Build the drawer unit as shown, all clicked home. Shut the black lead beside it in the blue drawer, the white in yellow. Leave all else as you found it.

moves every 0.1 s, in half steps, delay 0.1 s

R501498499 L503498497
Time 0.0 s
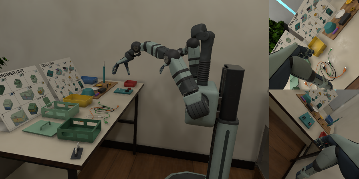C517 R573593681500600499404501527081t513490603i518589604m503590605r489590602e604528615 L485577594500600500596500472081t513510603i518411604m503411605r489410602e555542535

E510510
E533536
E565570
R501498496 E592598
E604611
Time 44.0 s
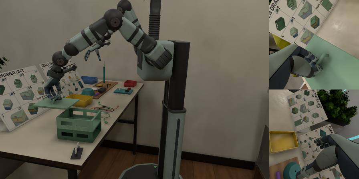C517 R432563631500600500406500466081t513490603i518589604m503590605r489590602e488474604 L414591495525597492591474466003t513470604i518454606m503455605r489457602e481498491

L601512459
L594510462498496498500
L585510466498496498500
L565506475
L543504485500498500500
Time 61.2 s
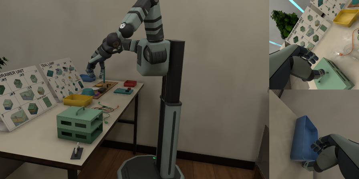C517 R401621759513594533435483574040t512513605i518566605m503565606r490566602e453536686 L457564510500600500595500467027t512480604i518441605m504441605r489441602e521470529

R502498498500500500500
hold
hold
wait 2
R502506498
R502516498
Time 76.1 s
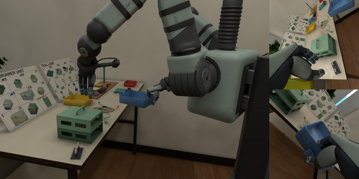C517 R530603523488599505407487535010t513525605i518549606m503547605r490544602e565491507 L464564434500600500535500406027t512480604i518441605m504441605r489441602e520470398

hold
hold
hold
R498508489500496503500
R489520472501492504500
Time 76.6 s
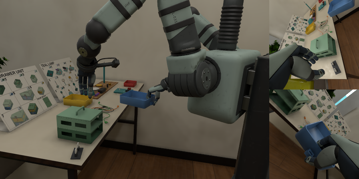C517 R530603523487599505408486536010t513525605i518549606m503547605r490544602e566491505 L464564433500600500534500406027t512480604i518441605m504441605r489441602e519470397

R479536452502486506500
R470552439502480509500e471558534
R465560430501478510500e470572542
R465562430501478510500e467580529
R466560428501478510500e471586528
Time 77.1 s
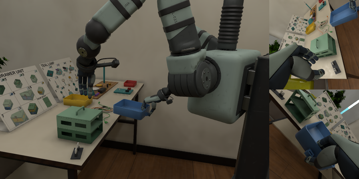C517 R522617506480598503404479519010t513525605i518549606m503547605r490544602e557507511 L464564433500600500535500406027t512480604i518441605m504441605r489441602e519469397

R469556431501478510500e473584518
R475542447501484510500e477566507
R485528465500488506500
R494512484
R500504494
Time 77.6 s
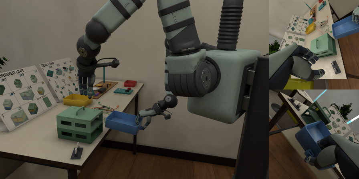C517 R515627494474597500404474506010t513525605i518549606m503547605r490544602e552520513 L464564433500600500535500406027t512480604i518441605m504441605r489441602e519469397

hold
hold
R500502494501500502500
R498508486501500504500e499520508
R493514474502500506500e502532517
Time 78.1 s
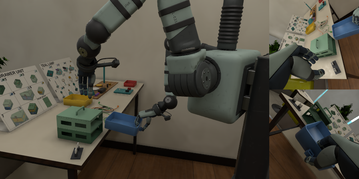C517 R515628493473596501404473506010t513525605i518549606m503547605r490544602e552522512 L464564433500600500535500406027t512480604i518441605m504441605r489441602e519469397

R488518465502502506500e497536508
R486524457502500509500e485544492
R485528449502500509500e481548485
R483528448502500509500
R485526449504502507500
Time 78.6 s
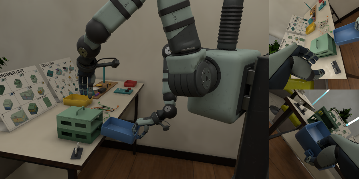C517 R510635482467594503406467506010t513525605i518549606m503547605r490544602e549535511 L464564433500600500535500406027t512480604i518441605m504441605r489441602e519469397

R486524454504502507500
R488522460502500509500
R492518470
R494510478501500504500
hold
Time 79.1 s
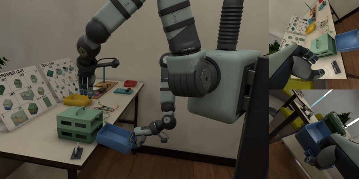C517 R507640473463593505408462505010t513525605i518549606m503547605r490544602e547543507 L464564433500600500535500406027t512480604i518441605m504441605r489441602e519469397

R502500496
hold
hold
R500498503
R495498504500500500500
R491496505
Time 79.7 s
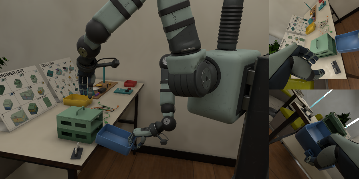C517 R506641472462592505408462505010t513525605i518549606m503547605r490544602e547545507 L464564433500600500535500406027t512480604i518441605m504441605r489441602e519469397

R488498505
R486498505
R486500505500500500500
R491504502
R498506501500500497500
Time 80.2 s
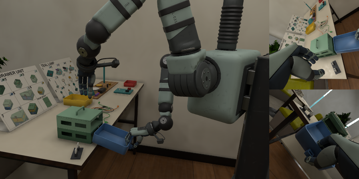C517 R503641473462593505408462506010t513525605i518548606m503547605r490544602e548545509 L464564433500600500535500406027t512480604i518441605m504441605r489441602e519469397

R503494497496500490500
R503480500495500483500
R501466502494500478500
R498462501493500477500
R494462502494500478500t500520493m500498499r501496498e529498536
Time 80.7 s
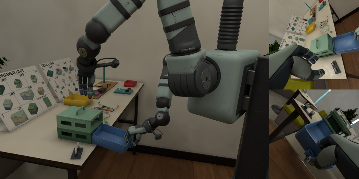C517 R503637473475597502403475507010t512525605i518548606m503547605r490544602e555545521 L464564433500600500535500406027t512480604i518441605m504441605r489441602e519469397

R491468502495500483500e517496522
R484480506
R480488507
R486494505500500500500
hold
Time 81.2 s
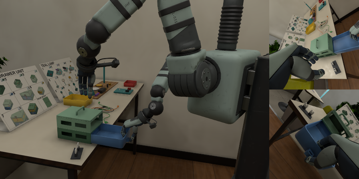C517 R499632474485599499401485507010t513525605i518549606m503547605r490544602e557544523 L464564433500600500535500406027t512480604i518441605m504441605r489441602e519470397

hold
hold
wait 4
R496498501t500517494i499488495r500496498
R487498503t500515496i499489496m500499500r500497498
R476498506t500513496i500490496
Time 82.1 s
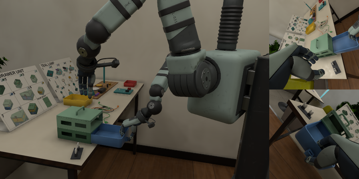C517 R497631474485599499401485507010t513525605i517549606m503547605r490544602e557544523 L464564433500600500535500406027t512480604i518441605m504441605r489441602e519470397

R465498509t499512497
R458498513t499512497i500491497r500498499
R454498514500502500500t499511497
R454498514i499492497
R455498513
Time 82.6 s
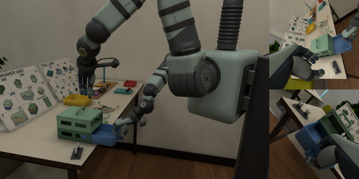C517 R487632477485599499401486508011t513525605i518549606m503547606r489544602e554544519 L464564433500600500535500406027t512480604i518441605m504441605r489441602e519470397

R458496513t499510497e491510484
R461496510e494512490
R471498509e495510491
R481498506e494502490
Re496504493
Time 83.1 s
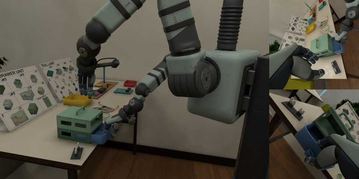C517 R477632480486599499401486508011t512524605i517549606m503547606r489545602e552546517 L464564433500600500535500406027t512480604i518441605m504441605r489441602e519470397

Ri500493497
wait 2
Rt500505499i500496499m500499500r500499500
Rt500499500i499500500m500499500r500499500
Rm500501500r500501500
Rt500499500i500501500
Rm500502500r500502500
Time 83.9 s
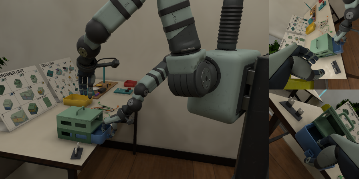C517 R476631480485599499401485508015t513522605i517551606m503548606r489546602e552546516 L464564433500600500535500406027t512480604i518441605m504441605r489441602e519469397

Rt500499500i500502500m500502500r500502500
Rt500495500i500505500m500505500r500505500
Rt500493500i500509500m500511500r500512500
Rt500493500i500510500m500512500r501510500
Rt500497499m500508499r501508500
Rt500500499r500506500
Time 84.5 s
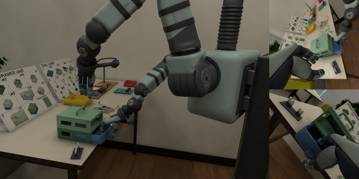C517 R476631480485599499401485508033t512515605i517561606m503561606r490557602e552546516 L464564433500600500535500406027t512480604i518441605m504441605r489441602e519469397

Rt500501500i500501500
Rt500501500
hold
R503486500
R503462500
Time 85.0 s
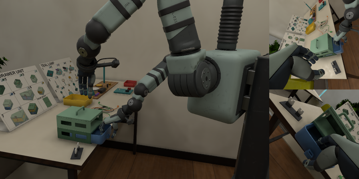C517 R476631480485599499401485508033t513517604i517562606m503561605r489562602e552545516 L464564433500600500535500406027t512480604i518441605m504441605r489441602e519469397

R503444500
R503438500
R502452499
R503476500
hold
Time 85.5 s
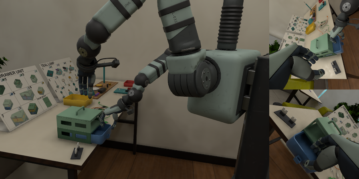C517 R476619480485599499401485508033t513517604i517562606m503562605r489562602e553537518 L464564433500600500535500406027t512480604i518441605m504441605r489441602e519469397

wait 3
R503498500
Lt500503501i500496501m500504498r500501500
Lt500512502i498486502m500514488r501509496
Lt500523501i496479501m501522472r502522480
Lt501526498i496476497m501516468r502524463
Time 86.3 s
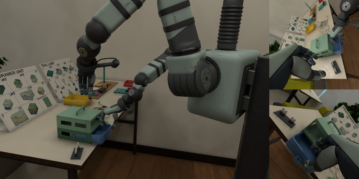C517 R476619480485599499401485508033t513517604i517562606m503562605r489562602e553537518 L464564433500600500535500406037t512491606i516428607m504456592r489453596e519469397

Li497483497m501507475r503515463
Lm501501484r501503475
Lt500504499r500500491
Lm500500495r500500496
Lr500500498
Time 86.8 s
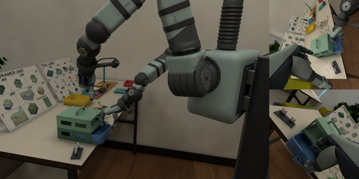C517 R476619480485599499401485508033t513517604i517562606m503562605r489562602e553537518 L464564433500600500535500406061t513510603i513411604m505463563r492467558e519469397

R504496502 L503502500t500498501i500508502
R512492508 L500510503500502503500t500494501i500511501e488506513
R523486517 L495522504500504506500t500491501i500513501e478510530
R538478528500500497500 L491538508498504510500t500489501i500511500e466518552
R554468540 L486556512496506514500t500491500i500510500e451526562
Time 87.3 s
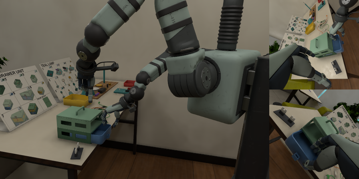C517 R479617483485599499401485508033t513517604i517562606m503562605r489562602e554536520 L463567433497600500533501406049t513504604i513424605m505463562r492467556e517470399

R568458550500500497500 L482574513496510517500t500494499i500511500e436538551
R577454557500500497500 L478586514495512518500t500495498i500511500
R581452559499500496500 L476590516494510521500t500493499i500505500
R584450562500500494500e587460557 L476592516496510522500t500491500i500504500
R584450562 L476592516496512522500t500490500e424568514
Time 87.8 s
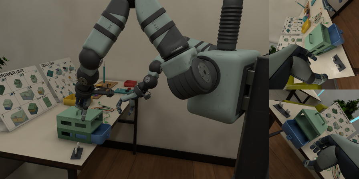C517 R499605498489599499401489508033t513517604i517562606m503562605r489562602e574523537 L455591438480598496524501403028t513490604i513437605m505463562r492467556e497484413

R582450563500500494500 L476594516494512521500t500498500i500503500
R584450562 L476592515494512521500i499500500
R584450562499500496500 L478586514496512520500t500499500i500501500
R584450562500500494500 L481574512496510517500t500495500
R582450563 L487558509496506514500i500501500
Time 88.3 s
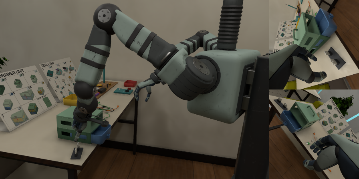C517 R521592515492600499401492508033t513517604i517562606m503562605r489562602e603514545 L448615442463593495513500401022t513485604i513439605m505463562r492467556e482504417

R581450562500500497500e620502506 L491540505498504510500t500499500i500502500
R584450562499500496500e619512499 L495524504500504506500t500496500i500506499m500500499r500499499
R584450562500500494500e612516492 L498510501t500499500i499500500m500500501
R583450561500500494500e603520484 Lm500500501
R581450562500500494500e592528480 Li500497500
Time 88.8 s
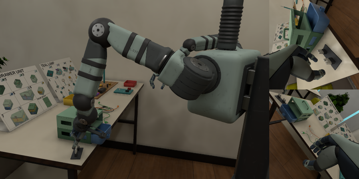C517 R540580530495600499400495508033t513517604i517562606m503562605r489562602e629516545 L447621443458591495511500401017t513482604i513442605m505463562r492466555e479510419

R581450562 Li500499500
R581450562500500494500
R577452560
R566458551502500496500
R554466540502500496500
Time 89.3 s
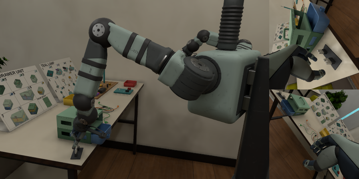C517 R561568546498600499400498508033t513517604i517562606m503562605r489562602e650525540 L447621443458591495511500401018t513482604i513440605m505463563r492466555e479510419

R538474528
R523484517
R511492506
hold
hold
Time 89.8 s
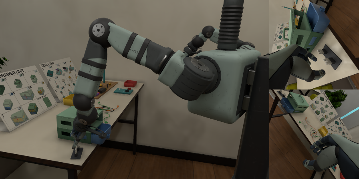C517 R568564551499600500400499507033t513517604i517562606m503562605r489562602e654528538 L447621443458591495511500401018t513482604i513440605m505463563r492466555e479510419

hold
hold
hold
R500498497 L500498500
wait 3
L504506505
L505516509501498502500
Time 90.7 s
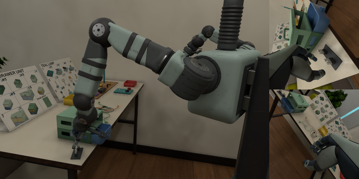C517 R568564551499600500400499508033t513517604i517562606m503562605r489562602e654528538 L446621443458591495511500401018t513482604i513440605m505463563r492466555e479511419

R500500497 L504526510
L502532506
L501530502
L503524497
L503512497
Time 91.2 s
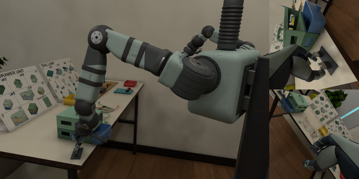C517 R567564551499600500400500508033t513517604i517562606m503562605r489562602e654528538 L447628446458591495512500401018t513482604i513440605m505463563r492466555e477517421

hold
hold
hold
L499500498t500499500i500501500
Lt500496500i500505500
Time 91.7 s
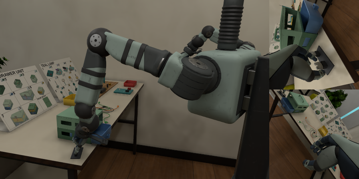C517 R567564551499600500400499508033t513517604i517562606m503562605r489562602e654528538 L447629446458591495512500401018t513482604i513440605m505463563r492466555e477518421

hold
L500498497t499496500i500505500
Lt499496500i500505500
Li500505500
Lt500499500i500502500
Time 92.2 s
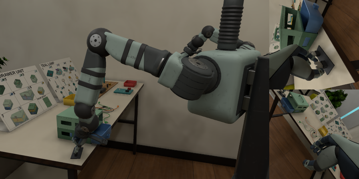C517 R567564551499600500400499508033t513517604i517562606m503562605r489562602e654528538 L447629446458591495512500401011t512478604i513445606m505463563r492466555e477518421

Lt501495499i501506498m500500499r500500499
Lt501490497i501510496m500500497r500500497
Lt501489497i501510497
Lt501487497i502511497m500500497
Lt501488497m500500497r500500498
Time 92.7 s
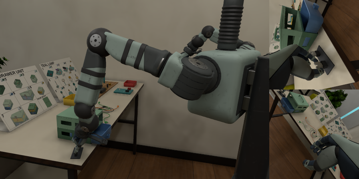C517 R567564551499600500400499508033t513517604i517562606m503562605r489562602e654528538 L447629446458591495512500401010t513477604i513447605m505463560r492466553e477518421

Lr500500498
Lm500500497r500500498
hold
L500496497m500500498r499500498
L500492497m500500498
L502486499
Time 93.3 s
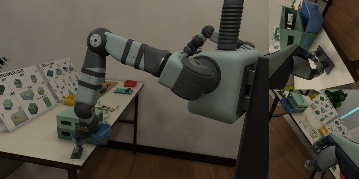C517 R567564551499600500400499508033t513517604i517562606m503562605r489562602e654528538 L447629445458591495512500401009t513476604i513447605m505463556r492466550e477518421

L503480500m500500498r500499498
L507472502498502501500
L515468505
L527466516497506503500
L539470527495510504500
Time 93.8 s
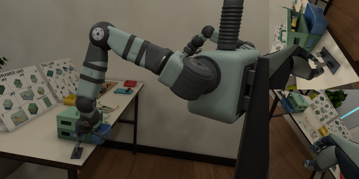C517 R567564551499600500400499508033t513517604i517562606m503562605r489562602e654528538 L449622447457590495511500401009t513476604i513447605m505463553r491465547e481510422

L554474540492514507500
L563478551491518508500
L570484561489520509500
L571492568489520509500
L568498571489520509500
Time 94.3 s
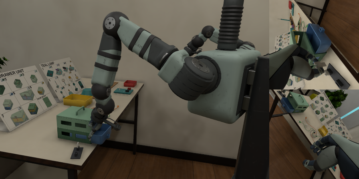C517 R567564551499600500400500508033t513517604i517562606m503562605r489562602e654528538 L462617458451587495498493400009t513476604i513447605m505463553r491465547e490504433

L561502569491520508500
L550508560492518507500e551504549
L539510548494514505500e525506526
L528510534495510504500e506508510
L516508521498506504500e498506504
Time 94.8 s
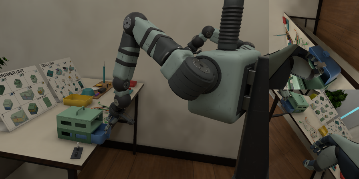C517 R568564551499600500400499508033t513517604i517562606m503562605r489562602e654528538 L477618475445583497482484403009t513476604i513447605m505463553r491465547e504503448

L508504509e497506503
hold
hold
hold
L500504500501502502500
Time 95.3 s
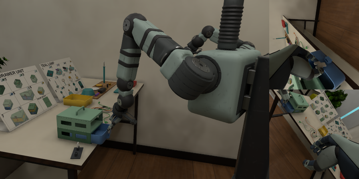C517 R568564551499600500400499508033t513517604i517562606m503562605r489562602e654528538 L479619478443582497480483404009t513476604i513447605m505463553r491465547e504504448

L500508503504502505500
L501512504507502508500
L501514504508502509500
L501514504507502508500
L500510503505502506500
